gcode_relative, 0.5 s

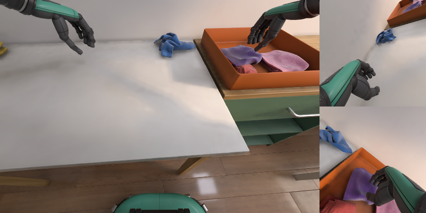R 673 -346 887, 11 1 -99, 99 6 11, 27, tips 15 26 125, 21 68 125, 4 68 125, -12 69 122, -28 71 109. L 639 254 893, 6 -5 -100, -85 52 -8, 32, tips 15 -23 125, 21 -70 125, 4 -71 125, -12 -71 122, -28 -72 109. Base. Head 0 32. Camera 247 0 1084, 59 0 -81, 0 -100 0

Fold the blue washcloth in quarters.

T1 G91 G1 X-8.1 Y31.8 Z47.5 A0.1 B0.3 C7.3 S37.6
T1 M100 (thumb) -0.1 -4.1 0.0
T1 M100 (index) 0.0 3.5 0.0
T1 M100 (middle) 0.0 4.0 0.0
T1 M100 (ring) 0.0 4.0 0.0
T1 M100 (little) 0.0 3.9 0.0
